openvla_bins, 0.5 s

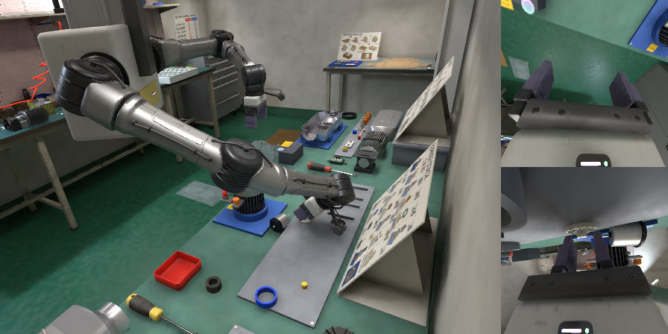R 167 143 1032, -48 46 75, -65 39 -66, 30. L 24 -179 1247, 8 89 45, -40 44 -80, 94. Base. Camera 637, -8 -89 -45

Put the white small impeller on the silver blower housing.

128 128 128 128 128 128 0 128 128 128 128 128 128 255 128 128 128
